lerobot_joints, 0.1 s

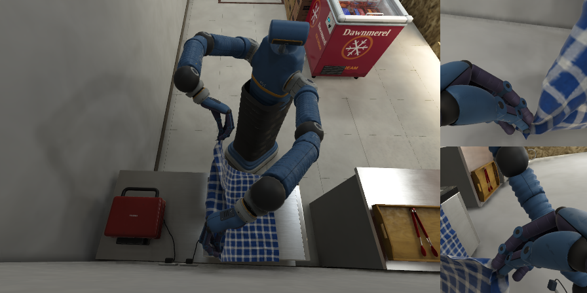R joints 123 -4 -91 43 -22 75 82, 740 318 1589, 33 51 -79, -77 63 9, 0, tips 12 37 144, 25 38 141, 7 49 145, -10 41 138. L joints 118 34 -81 29 92 -65 -58, 993 606 1588, 50 37 -78, -74 66 -15, 0, tips 11 -35 144, 22 -39 141, 7 -49 144, -10 -42 138. Torso joints 456. Camera 1007 640 2267, -30 -37 -88, -77 64 0
{"right_j1.pos": 123.1, "right_j2.pos": -3.8, "right_j3.pos": -91.1, "right_j4.pos": 43.3, "right_j5.pos": -22.0, "right_j6.pos": 75.1, "right_j7.pos": 81.9, "right_grip.pos": 0, "right_thumb_x.pos": 12.5, "right_thumb_y.pos": 36.6, "right_thumb_z.pos": 143.6, "right_index_x.pos": 24.8, "right_index_y.pos": 38.2, "right_index_z.pos": 140.9, "right_middle_x.pos": 7.5, "right_middle_y.pos": 49.1, "right_middle_z.pos": 145.3, "right_ring_x.pos": -10.4, "right_ring_y.pos": 41.5, "right_ring_z.pos": 137.6, "left_j1.pos": 117.9, "left_j2.pos": 34.2, "left_j3.pos": -81.5, "left_j4.pos": 28.7, "left_j5.pos": 91.7, "left_j6.pos": -64.9, "left_j7.pos": -58.1, "left_grip.pos": 0, "left_thumb_x.pos": 11.5, "left_thumb_y.pos": -35.0, "left_thumb_z.pos": 143.9, "left_index_x.pos": 22.3, "left_index_y.pos": -39.0, "left_index_z.pos": 141.1, "left_middle_x.pos": 6.7, "left_middle_y.pos": -48.8, "left_middle_z.pos": 143.7, "left_ring_x.pos": -10.3, "left_ring_y.pos": -41.8, "left_ring_z.pos": 137.6, "t1.pos": 456.2}

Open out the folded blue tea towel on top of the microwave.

{"right_j1.pos": 121.8, "right_j2.pos": -3.0, "right_j3.pos": -93.6, "right_j4.pos": 42.9, "right_j5.pos": -21.4, "right_j6.pos": 76.5, "right_j7.pos": 80.0, "right_grip.pos": 0, "right_thumb_x.pos": 17.7, "right_thumb_y.pos": 68.2, "right_thumb_z.pos": 137.6, "right_index_x.pos": 17.6, "right_index_y.pos": 26.5, "right_index_z.pos": 133.8, "right_middle_x.pos": 5.4, "right_middle_y.pos": 32.8, "right_middle_z.pos": 136.5, "right_ring_x.pos": -10.4, "right_ring_y.pos": 42.2, "right_ring_z.pos": 137.6, "left_j1.pos": 115.8, "left_j2.pos": 32.7, "left_j3.pos": -82.3, "left_j4.pos": 28.1, "left_j5.pos": 92.4, "left_j6.pos": -62.7, "left_j7.pos": -57.3, "left_grip.pos": 0, "left_thumb_x.pos": 17.7, "left_thumb_y.pos": -67.0, "left_thumb_z.pos": 138.0, "left_index_x.pos": 17.3, "left_index_y.pos": -24.6, "left_index_z.pos": 132.4, "left_middle_x.pos": 5.0, "left_middle_y.pos": -36.0, "left_middle_z.pos": 136.6, "left_ring_x.pos": -10.4, "left_ring_y.pos": -41.7, "left_ring_z.pos": 137.6, "t1.pos": 455.1}
